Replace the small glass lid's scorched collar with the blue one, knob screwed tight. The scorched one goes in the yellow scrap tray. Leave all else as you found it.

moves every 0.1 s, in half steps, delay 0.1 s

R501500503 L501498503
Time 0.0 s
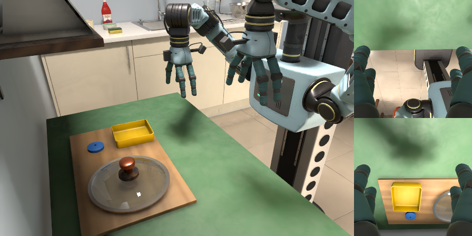C529 R500582453500600500540500408112t519434631i519566631m481566631r481434631e526542524 L542560393500600500460500592112t519566631i519434631m481434631r481566631e613535389

R501494503 L502494501
R501484503e499486497 L502484501e497484501
R502466501e499468497 L502466501e498468499
R502448501e499452497 L502448504e497450501
R503434502e500444496 L502434504e494442503
R502432504e500444496 L501432503e494442503
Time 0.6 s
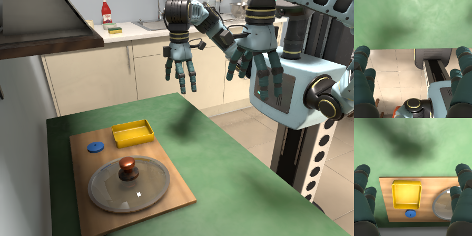C529 R500578453500600500540500408112t519434631i519566631m481566631r481434631e526538524 L542556393500600500460500592112t519566631i519434631m481434631r481566631e613531389

R501438503e499444497 L501436503e495444501
R501440503e499444497 L501440503e497444501
R502442501e499444497 L502442501e497442501
R502440501e499444497 L502442501e497442501
R502442501e499444497 L503442502e497442501
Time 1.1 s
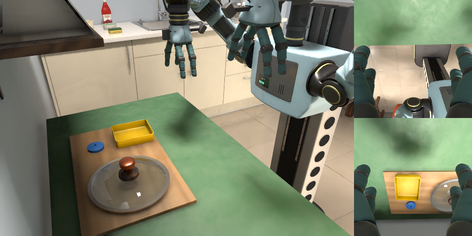C529 R500565453500600500540500408112t519434631i519566631m481566631r481434631e526526524 L542543393500600500460500592112t519566631i519434631m481434631r481566631e612519389

R501446503e498444499 L502444504e498444499
R501456503e496446502 L501454503e502446497
R502472504e496462502 L501472503e500462496
hold
hold
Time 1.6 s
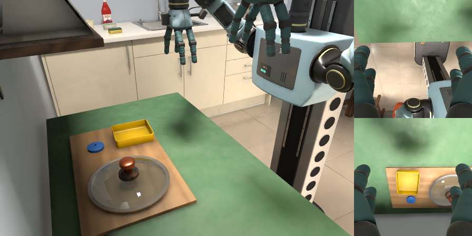C529 R500555453500600500540500408112t519434631i519566631m481566631r481434631e526515524 L542533393500600500460500592112t519566631i519434631m481434631r481566631e613508389

hold
hold
B503505507
B509517522
B516531540
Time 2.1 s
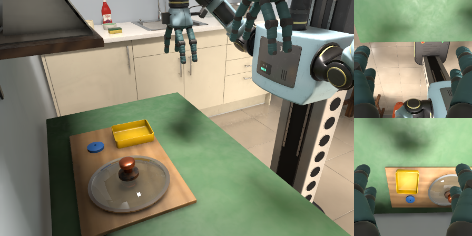C529 R500555452500600500541500409112t519434631i519566631m481566631r481434631e525515523 L543533392500600500459501591112t519566631i519434631m481434631r481566631e613507388

B521543555
B524551564
B525554568
B525552566
B522545559
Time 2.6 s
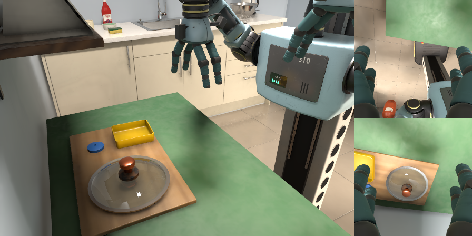C529 R512555400500600501559500420112t519434631i519566631m481566631r481434631e521515481 L566533351500600501441500580112t519566631i519434631m481434631r481566631e633507366

B517535546
R497498508 B511522529
hold
hold
hold
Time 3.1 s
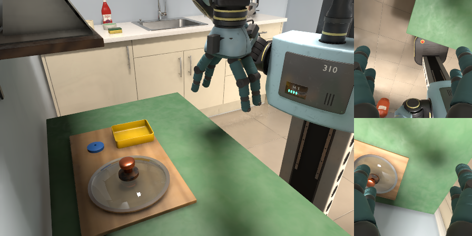C529 R523555375500600501568501427112t519434631i519566631m481566631r481434631e522514451 L582533332500600500432500573112t519566631i519434631m481434631r481566631e650507352

hold
hold
hold
hold
hold
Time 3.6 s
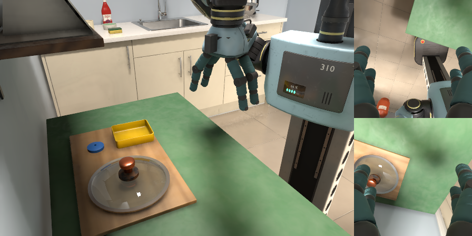C529 R522555375500600500568500427112t519434631i519566631m481566631r481434631e523515451 L582533333500600500432500573112t519566631i519434631m481434631r481566631e650507353

hold
E488502
E462506
E428512
E400517
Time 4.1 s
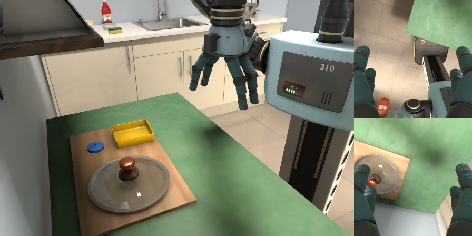C529 R522555376500600500568500427112t519434631i519566631m481566631r481434631e523515451 L582533333500600500432500573112t519566631i519434631m481434631r481566631e650507353

E388519
E396518
E423513
hold
hold
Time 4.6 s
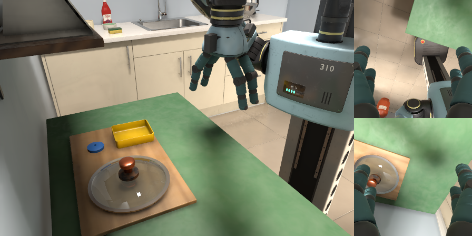C529 R522555376500600500568500427112t519434631i519566631m481566631r481434631e523515451 L582533333500600500432500573112t519566631i519434631m481434631r481566631e650507353

hold
hold
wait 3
R495506505500514500500t500512500i500488500m500488500r500512500 L487510509501490502500t500488500i500512500m500512500r500488500e494506490
R488514507500528500500 L471522518502478507500e492512484
R476526513500554500500t500511500i500489500m500489500r500511500 L447542530503462511500t500489500i500511500m500511500r500489500e484522471
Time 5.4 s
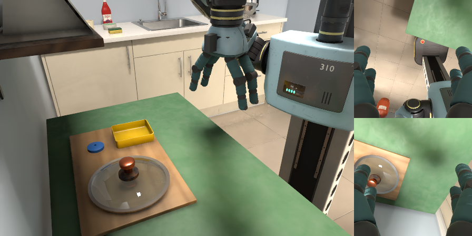C529 R522555376500600500567500426111t519436632i519564631m481564631r481436631e522514451 L581533333500600500431500573112t519564631i519436631m481436631r481564631e650507352

R465536516500576500500t500510499i500490499m500490499r500510499 L428558540506448516500t500489499i500510499m500510499r500490499e478530462
R455544522500598500500t500511500i500490500m500490500r500510500e476510521 L411570550510438519500t500489500i500511500m500511500r500489500e471534458
R449552525500614502500t500511500i500489500m500489500r500511500 L402576554513430522500t500499500i500501500m500501500r500499500e467528465
R444556527500624502500t500512500i500489500m500489500r500511500e465522524 L399578558517428523500t500491500i500515500m500515500r500485500e462528470
R442558527500628502500t500512500i500489500m500489500r500511500e465524524 L397580557520426521500t500497500i500504500m500504500r500496500
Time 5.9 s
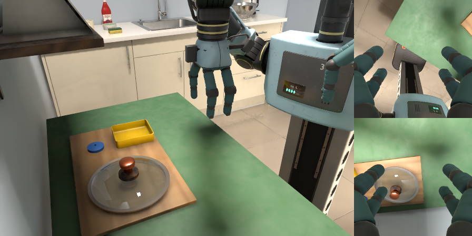C529 R515562379500600500521500402075t519456631i519547631m481547631r481453631e519515455 L567545340490599503411490545078t519546631i519452631m481452631r481548631e645512346

R442558527500628500500t500512500i500489500m500489500r500511500e462532522 L399580560521428522500
R442558527500628500500t500505500i500489500m500489500r500511500e466528521 L397580557524428520500t500492499i500511499m500511499r500489499
R442560527500630500500t500505500i500495500m500495500r500505500e466530521 L397582557526428521500t500501500i500499500m500499500r500501500
R444560527500630502500t500503500i500495500m500495500r500505500e466534521 L397582557528428519500t500501500
R444560526500630502500t500504499i500495499m500495499r500505499e469534519 L397582557530428520500t500504500r500505500
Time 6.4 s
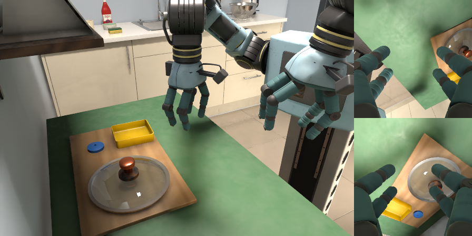C529 R503574384500600501437501422047t519469631i519532632m481532632r481468632e512520460 L546561351474596507404474494061t519539631i519462631m481462631r481538631e636514345

R444560526500628502500t500510497i500484496m500484496r500516496e469536517 L397582557533430518500
R442558525500628502500t500504499i500495499m500495499r500505499e473534516 L398582555535432519500
R444558526500630502500t500498501i500501501m500501501r500499501e474536514 L400582556537432517500
R447552522500630502500e477532509 L400582556539434516500
R453546517500630500500e478534505 L400582556541434516500
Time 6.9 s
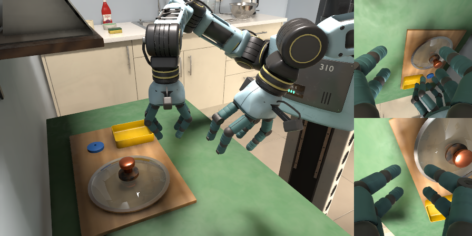C529 R491586388500600501400500501032t519475630i519524630m481524630r481476630e506527463 L524577362459590511422471444070t519543631i519457631m481457631r481543631e622515348

R454538511500626500500t500499500i500502500m500502500r500498500e484530500 L398582555544436515500
R451536507500624500500 L398582553544436515500
R435536496500622502500e489536477 L403580550546438513500
R418538488500622502500e492544459 L410576546546442513500
R414534481500614502500 L414578541534458512500
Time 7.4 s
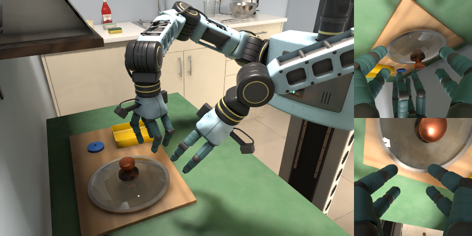C529 R480595390501600500438500578039t519472631i519528631m481528631r481472631e503533463 L503594373445582515457488410070t519543631i519457631m481457631r481543631e604520356

R423524477500602502500 L418578533
R442512477500580502500 L432570527
R461506482500558502500 L450554519
R480500489500534502500 L473532510
hold
